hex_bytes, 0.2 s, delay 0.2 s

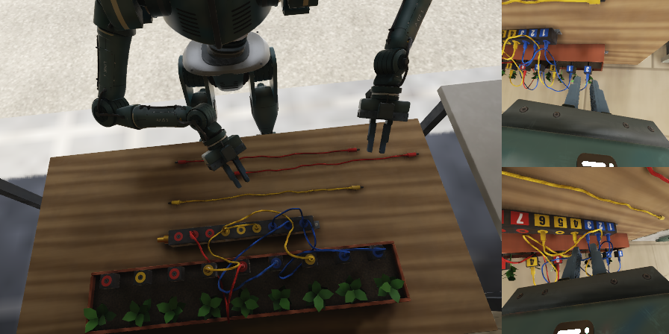R -59 783 297, 47 60 -65, 78 6 62, 19. L 293 691 347, -9 60 -80, 98 -9 -19, 19. Base. Camera 1729, -4 92 40, 100 4 0

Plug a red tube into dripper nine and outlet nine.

8D07EB7217C1957703D4988E7677B086E931960D47800800800
